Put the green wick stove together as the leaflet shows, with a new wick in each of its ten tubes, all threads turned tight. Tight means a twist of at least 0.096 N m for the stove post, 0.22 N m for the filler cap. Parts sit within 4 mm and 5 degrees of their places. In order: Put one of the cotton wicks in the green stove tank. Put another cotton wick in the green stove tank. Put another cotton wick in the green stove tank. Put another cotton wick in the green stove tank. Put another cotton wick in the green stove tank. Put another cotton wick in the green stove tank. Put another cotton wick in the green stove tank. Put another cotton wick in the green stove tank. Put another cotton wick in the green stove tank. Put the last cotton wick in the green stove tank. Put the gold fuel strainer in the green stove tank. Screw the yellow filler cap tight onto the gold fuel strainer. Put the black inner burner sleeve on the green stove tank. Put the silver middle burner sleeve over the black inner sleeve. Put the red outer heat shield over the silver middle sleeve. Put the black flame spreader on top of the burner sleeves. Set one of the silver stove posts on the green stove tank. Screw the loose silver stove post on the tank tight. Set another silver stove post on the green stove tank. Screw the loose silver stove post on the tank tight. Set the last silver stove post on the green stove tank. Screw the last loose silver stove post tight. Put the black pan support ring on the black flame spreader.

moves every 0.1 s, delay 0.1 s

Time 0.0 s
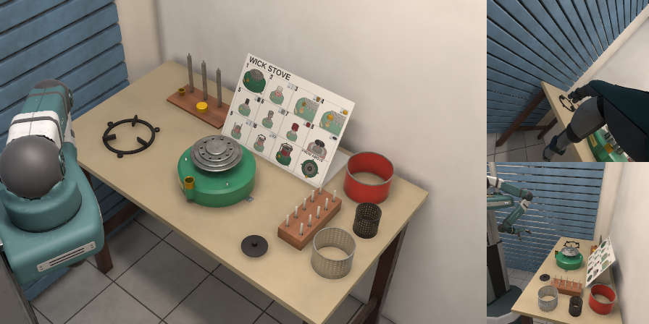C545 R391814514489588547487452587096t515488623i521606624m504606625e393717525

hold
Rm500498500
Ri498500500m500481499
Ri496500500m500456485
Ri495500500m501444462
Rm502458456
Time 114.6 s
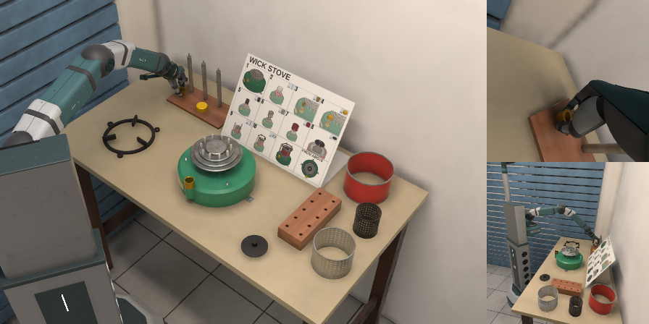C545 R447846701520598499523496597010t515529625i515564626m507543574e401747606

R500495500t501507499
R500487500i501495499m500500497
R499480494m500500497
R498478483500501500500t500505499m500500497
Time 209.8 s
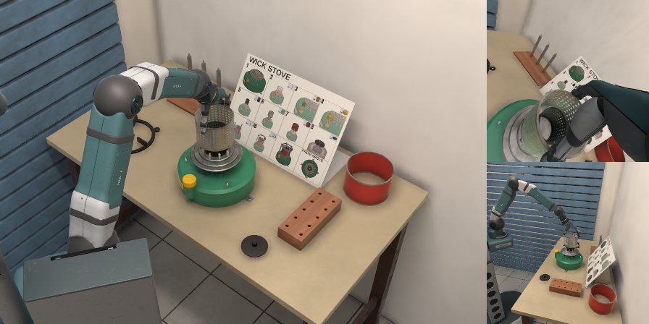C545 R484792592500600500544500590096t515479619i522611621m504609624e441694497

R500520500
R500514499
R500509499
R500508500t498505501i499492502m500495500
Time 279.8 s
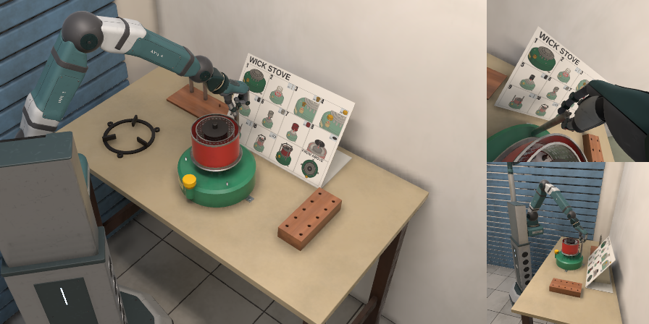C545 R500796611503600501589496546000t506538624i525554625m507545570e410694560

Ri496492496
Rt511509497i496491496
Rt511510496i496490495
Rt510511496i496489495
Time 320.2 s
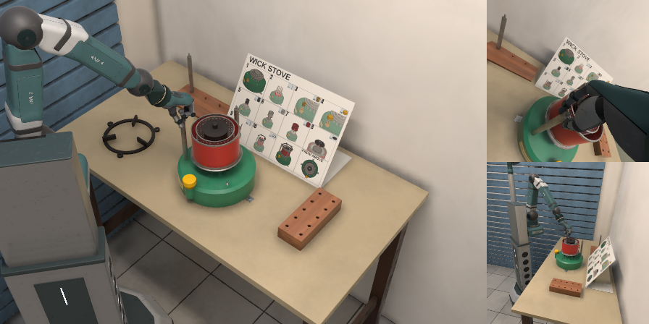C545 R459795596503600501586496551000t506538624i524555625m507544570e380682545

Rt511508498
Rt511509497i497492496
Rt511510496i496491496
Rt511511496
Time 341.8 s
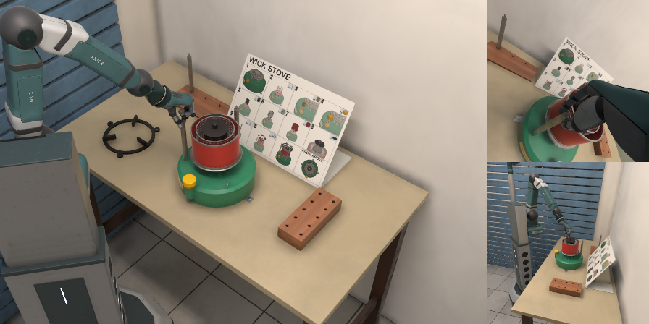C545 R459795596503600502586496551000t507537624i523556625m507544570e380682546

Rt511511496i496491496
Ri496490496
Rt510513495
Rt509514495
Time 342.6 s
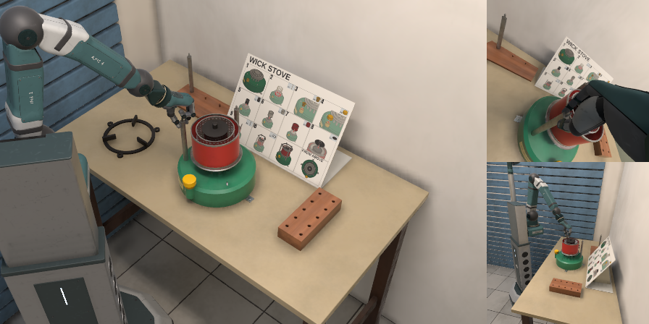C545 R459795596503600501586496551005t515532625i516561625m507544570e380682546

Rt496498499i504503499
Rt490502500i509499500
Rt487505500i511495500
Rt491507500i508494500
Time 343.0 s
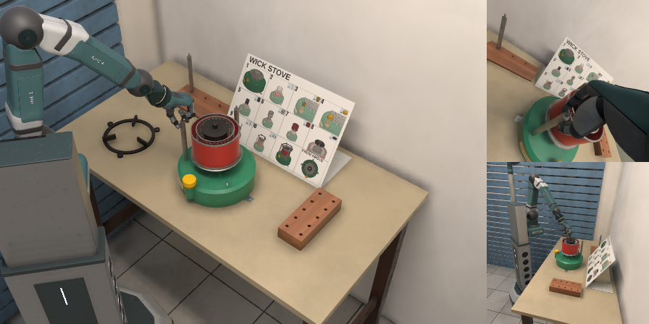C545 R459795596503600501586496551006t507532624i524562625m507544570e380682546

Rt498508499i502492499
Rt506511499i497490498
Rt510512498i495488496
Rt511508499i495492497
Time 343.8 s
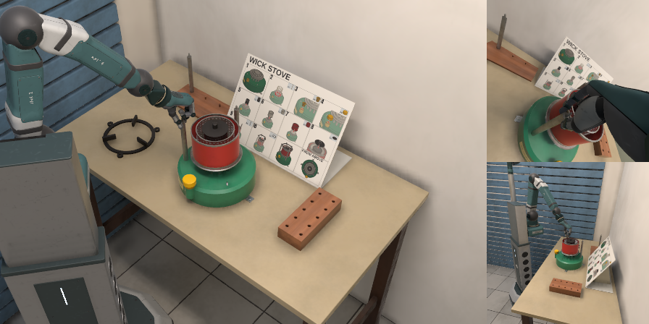C545 R459795596503600501586497551000t508536624i522557625m507544570e380682546

Ri496490496
Rt510512496
Rt510513495i498489496
hold
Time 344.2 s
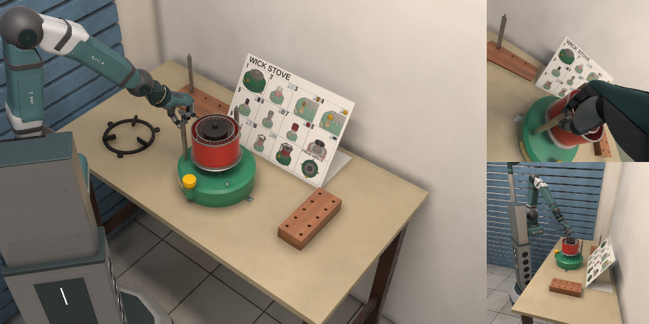C545 R459795596503600501586496551002t512534624i518559625m507544570e380682546

Rt504500500i498502500
Rt503497500i498505500
Rt502496500i498505500
Rt499497499i502503499
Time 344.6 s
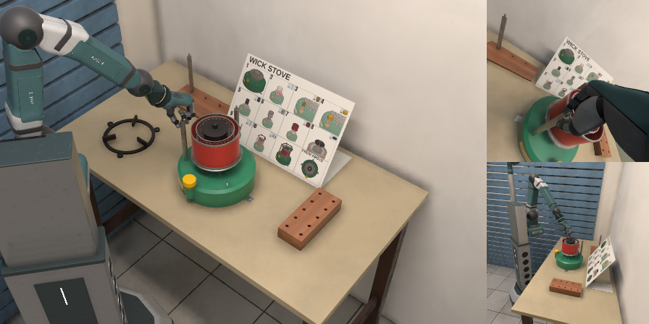C545 R459795596503600501586496551007t516531624i515563625m507544570e380682546

Rt492500500i507500500
Rt488504500i511497500
Rt488506500i510495500
Rt495508499i505493499
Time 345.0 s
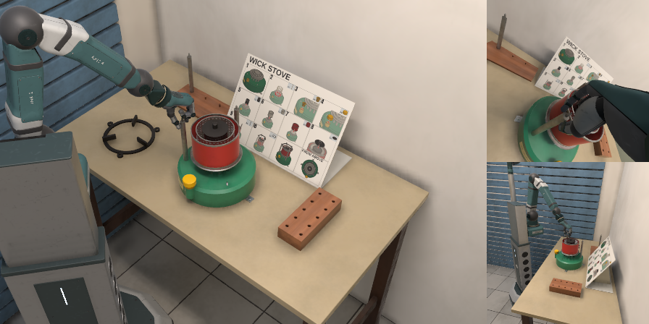C545 R459795596503600501586496551004t505533624i526561625m507544570e380682546

Rt504510499i499491498
Rt510512498i495488497
Rt512509499i495491498
hold
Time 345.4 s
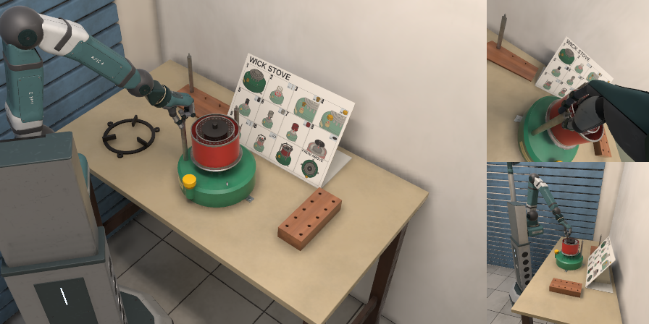C545 R459795596503600502586496551000t506538624i525555625m507544570e380682546

Rt511508498i496493497
Ri496492496
Rt511510496
R500501500i496491496
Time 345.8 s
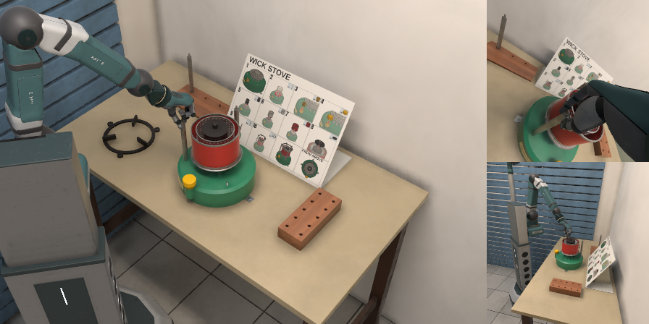C545 R459795596503600501586496551000t509536624i521557625m507544570e380682546

Rt510512495
Rt510513495i497489495
Rt509514495i499489496
Rt504501500i498501500
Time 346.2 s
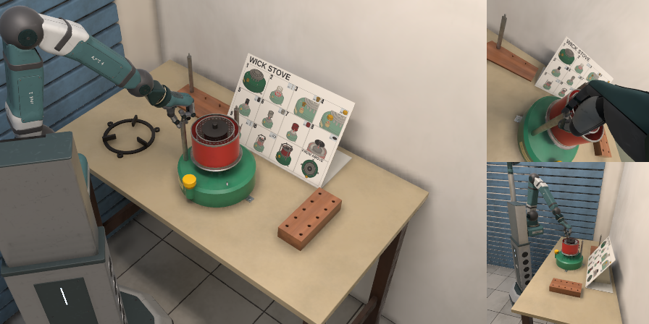C545 R459795596503600502586496551002t513534624i517559625m507544570e380682546

Rt503499500i499503500
Rt503496500i499505500
Rt500497500i500504500
Rt495499500i505502500
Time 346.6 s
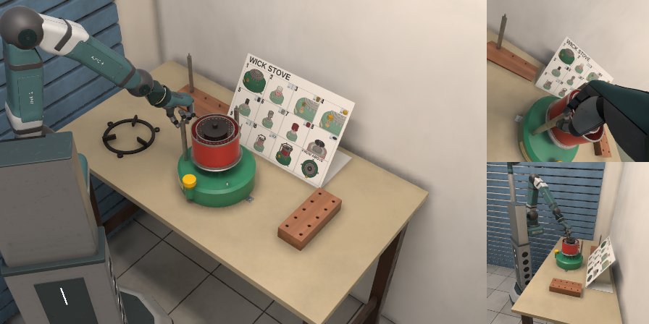C545 R459795596503600501586496551008t516531624i516564625m507544570e380682546

Rt489502500i510498500
Rt487506500i511495500
Rt492507499i507494499
Rt500509499i501492499
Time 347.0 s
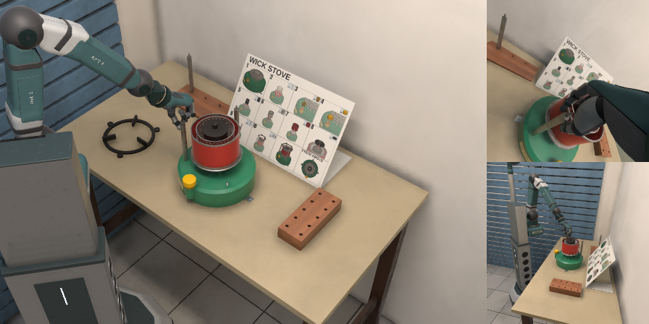C545 R459795596503600501586496551002t503535624i527560625m507544570e380682546

Rt508511498i496489497
Rt510512498i494487497
Rt511508499i496492498
Ri496493497
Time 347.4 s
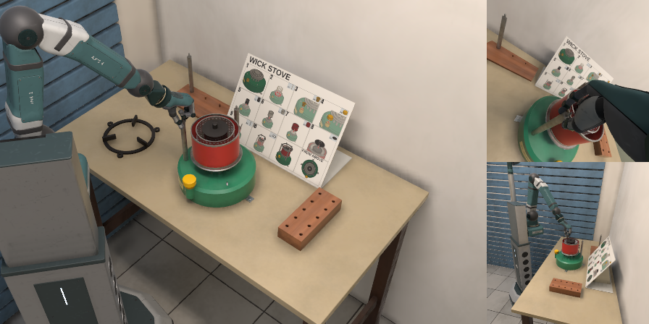C545 R459795596503600502586496551000t505538624i524555625m507544570e380682546

Rt511509498
Rt511510497i496492496
Rt511511496
Ri496490495
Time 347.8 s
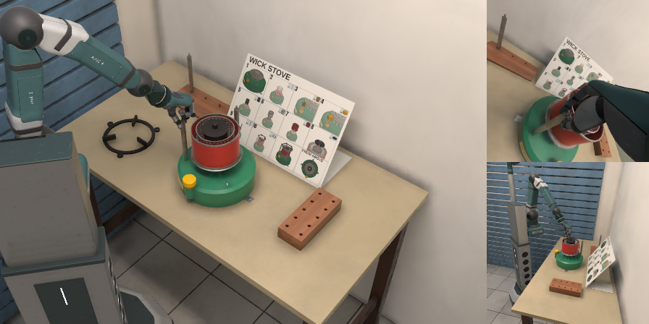C545 R459795596503600501586496551000t509536625i521558625m507544570e380682546

Rt510513495
Rt510513495
Ri500488496
Rt504499499i498502500
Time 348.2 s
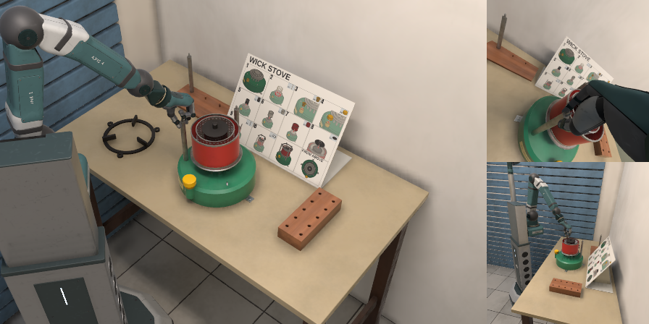C545 R459795596503600501586497551002t513534624i517559625m507544570e380682546

Rt503496499i498505500
Ri499505500
Rt497498500i503503500
Rt491501500i508500500
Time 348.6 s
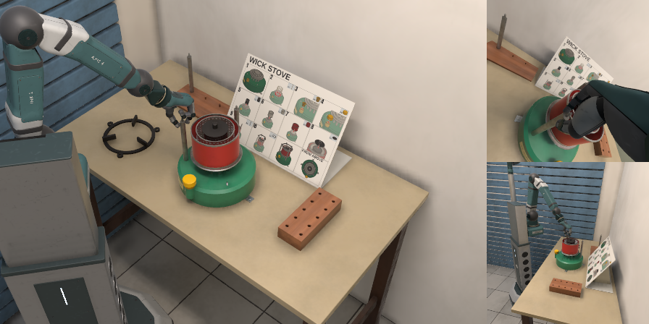C545 R459795596503600501586496551008t514530624i517564625m507544570e380682546

Rt487504500i511496500
Rt489506500i510494500
Rt497508500i504493499
Rt505511499i498490498
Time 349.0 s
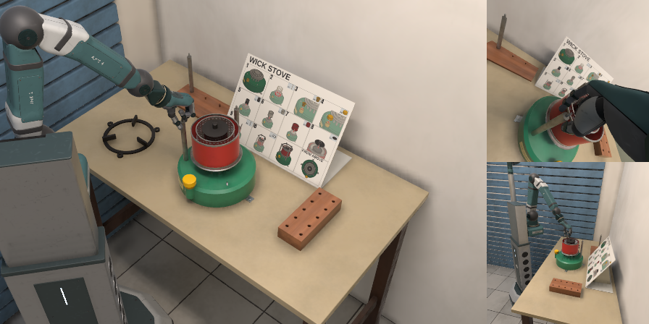C545 R459795596503600501586496551001t503536624i528558625m507544570e380682546

Rt510513498i494487496
Rt511508499i495491498
hold
Rt511508498i496493497
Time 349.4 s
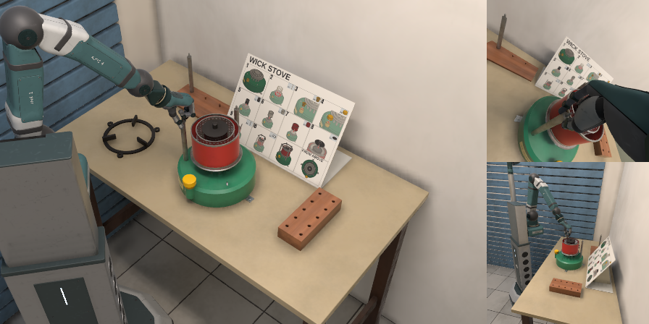C545 R459795596503600502586496551000t506537624i524556625m507544570e380682546

Rt511509497i496492496
Rt511510496
Rt511512496i497490496
Ri497490495
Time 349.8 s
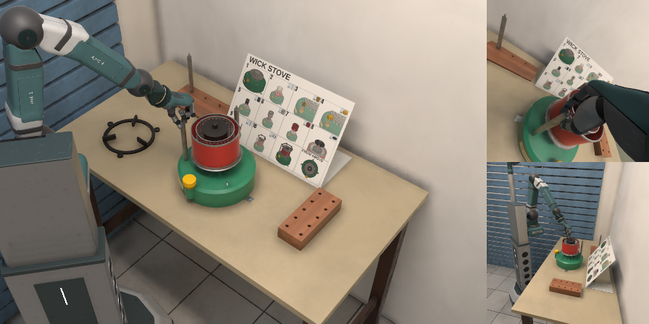C545 R459795596503600502586496551001t510535624i520558625m507544570e380682546

Rt510513495
Rt509514495
Rt505500499i498501500
Rt503497499i498504500
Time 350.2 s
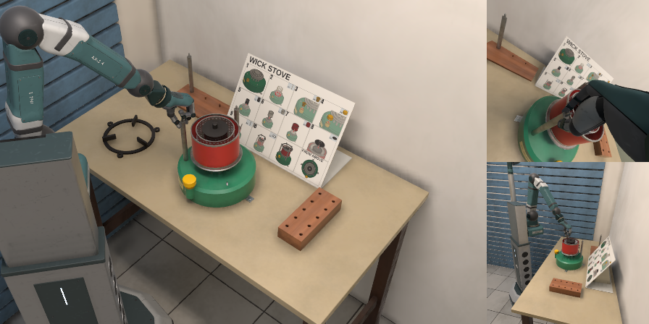C545 R459795596503600501586497551004t515533624i516560625m507544570e380682546

Rt503496500i498505500
Rt499497500i501504500
Rt493500500i506501500
Rt488503500i510497500
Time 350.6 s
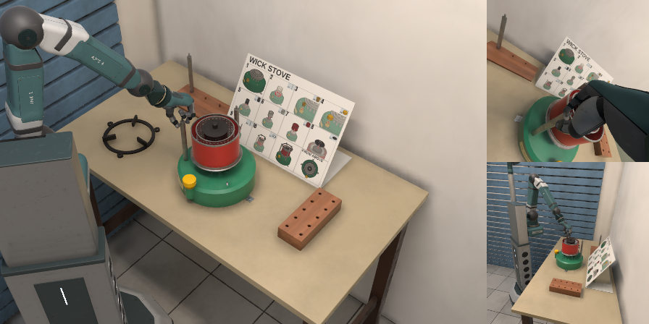C545 R459795596503600501586496551009t514530624i517564625m507544570e380682546

Rt488506500i511494500
Rt493507500i506493500
Rt502509499i500491498
Rt508512498i495488497
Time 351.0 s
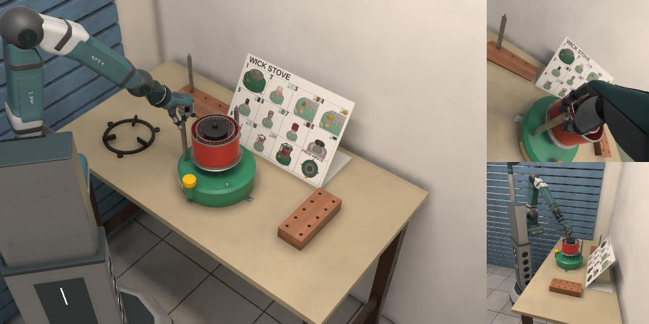C545 R459795596503600501586496551000t503537624i527557625m507544570e380682546

Rt510512498i494488496
Rt511508499i496493498
hold
Rt512509498i497493497
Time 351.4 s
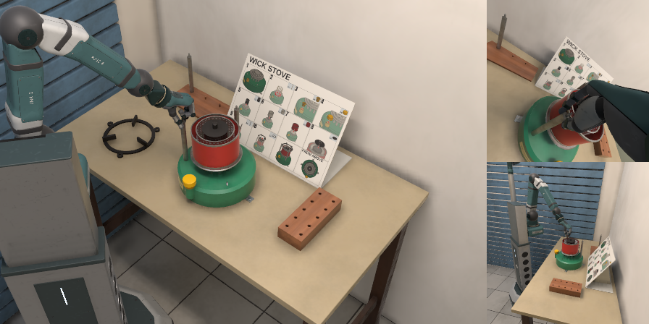C545 R459795596503600502586496551000t506538624i524556625m507544570e380682546

Rt511510497i496492496
Rt511511496i496491495
Rt511512495i496490495
hold
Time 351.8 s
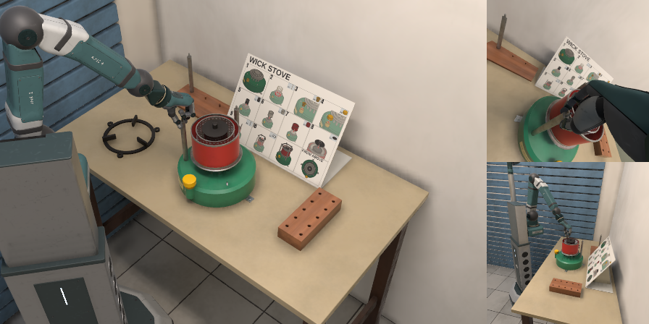C545 R459795596503600501586497551001t510535624i519558625m507544570e380682546

hold
Rt508514495i500488496
Rt504499499i498502500
Rt503496499i498505500
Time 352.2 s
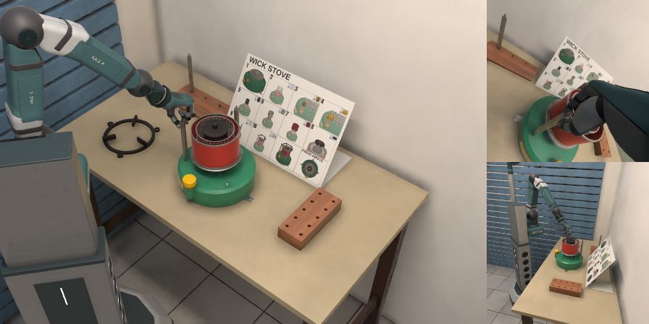C545 R459795596503600501586497551003t514534624i516560625m507544570e380682546

Ri499505500
Rt496498500i504503500
Rt490501500i509499500
Rt488505500i512495500
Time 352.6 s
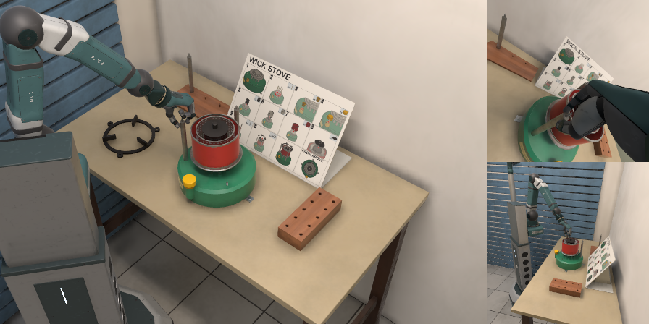C545 R459795596503600501586496551008t512531624i519564625m507544570e380682546

Rt491507500i509494500
Rt498508500i502492499
Rt505511499i496489497
Rt510513498i494487496
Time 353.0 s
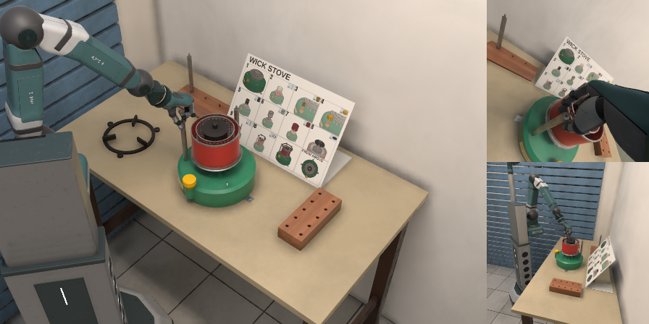C545 R459795596503600501586497551000t504538624i526555624m507544570e380682546

Rt511508499i495492498
hold
Rt511508498i496493497
Rt511510497i497492496
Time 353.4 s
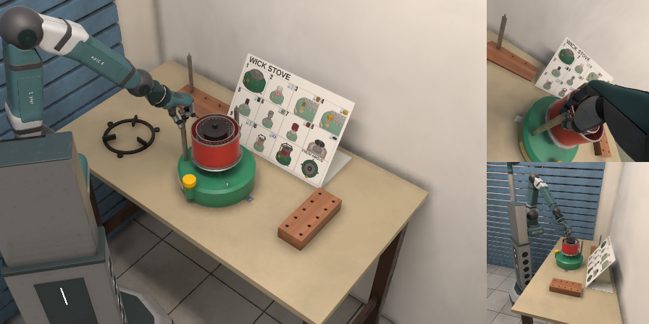C545 R459795596503600502586496551000t508536625i522557625m507544570e380682546

Rt511511496i497491495
R500501500i497490495
Rt510513495i497489495
Ri498489496
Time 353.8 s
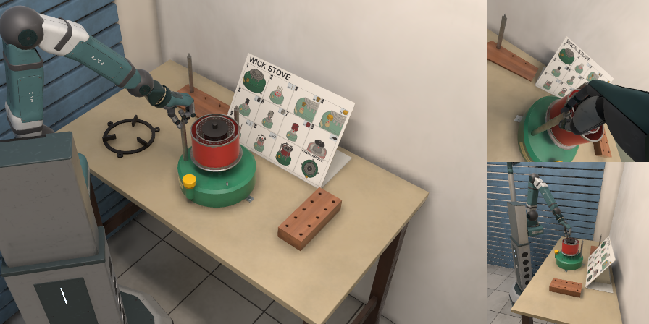C545 R459795596503600501586496551001t511535624i518559625m507544570e380682546

Rt509514495
Rt504500499i498501500
Rt504497500i499504500
Rt503496500i499505500
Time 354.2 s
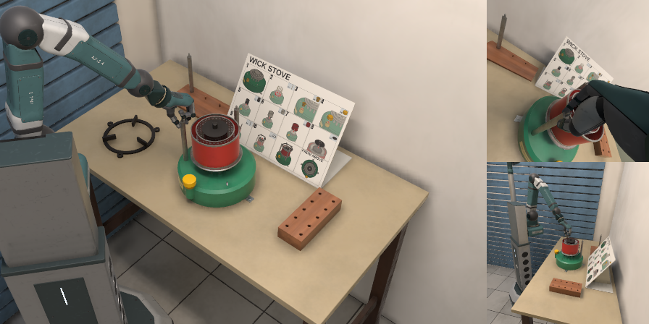C545 R459795596503600501586496551005t515533624i516561625m507544570e380682546

Rt498498500i502504500
Rt492500500i507501500
Rt488504500i511497500
Rt488506500i510494500
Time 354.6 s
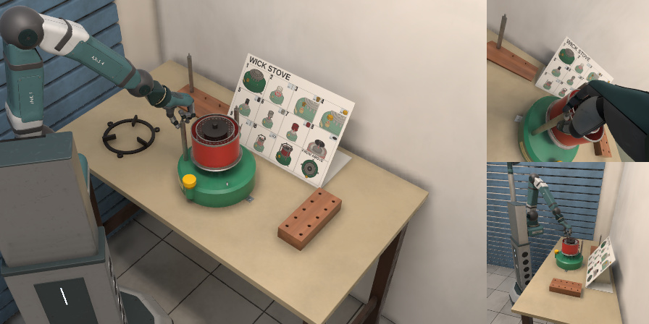C545 R459795596503600501586496551007t509531624i522563625m507544570e380682546

Rt495507499i505493499
Rt503510499i498490498
Rt509512498i494488497
Rt512509499
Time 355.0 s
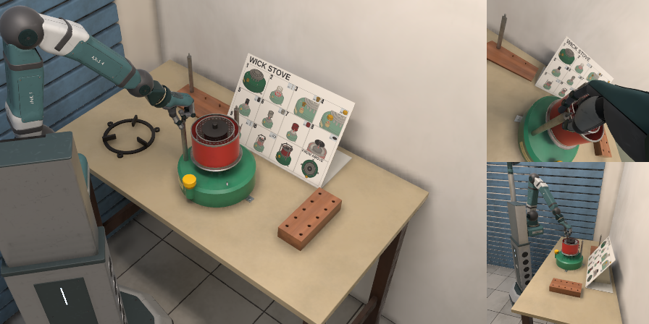C545 R459795596503600501586496551000t505539624i525555624m507544570e380682546

hold
Rt511508498i497493497
Ri497492496
Rt510510496i496491495
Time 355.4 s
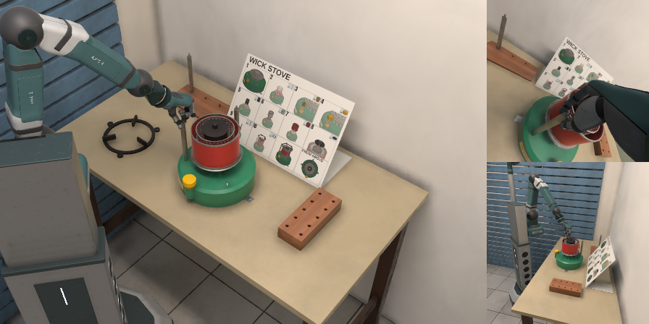C545 R459795596503600501586496551000t508536625i522557625m507544570e380682546

Rt510511496
Rt511512496i497490496
Rt510513495i498489496
Rt509514495
